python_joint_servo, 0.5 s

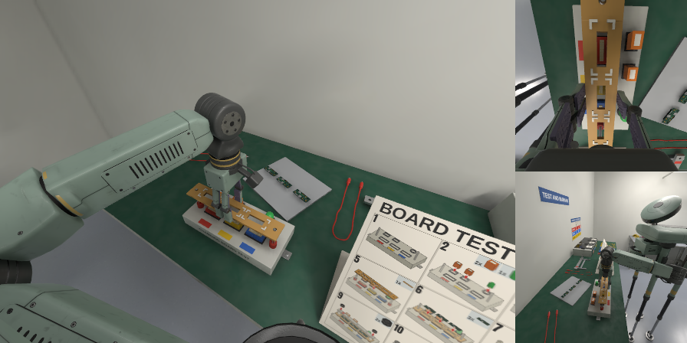R joints -103 105 72 124 68 96 73, 518 226 123, 0 0 -100, 99 -14 0, 49. Torso joints 617. Base. Head 23 41. Camera 233 33 534, 69 29 -66, 39 -92 0
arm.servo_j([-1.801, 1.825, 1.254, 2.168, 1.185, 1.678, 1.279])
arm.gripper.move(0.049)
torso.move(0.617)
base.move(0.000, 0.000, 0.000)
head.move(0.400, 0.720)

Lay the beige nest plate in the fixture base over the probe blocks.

arm.servo_j([-1.801, 1.813, 1.275, 2.180, 1.206, 1.665, 1.275])
arm.gripper.move(0.040)
